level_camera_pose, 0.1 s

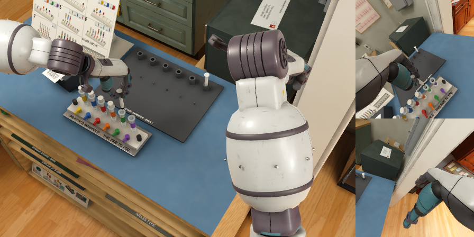R 200 697 545, 0 100 0, 76 0 65, 119, tips 21 -14 152, 30 130 154, 6 130 155. L -205 981 786, 1 100 0, -79 1 -61, 0, tips 22 -50 153, 34 -68 154, 9 -71 154. Base. Camera 1189, -1 82 57, 100 2 0
R550674386500600500576500565119t500500500i500500500m500500500 L449745446501600500421501439000t500500500i500500500m500500500 B500500500

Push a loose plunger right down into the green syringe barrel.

L448747445500600500421500439000t501493498i499503499m500503499
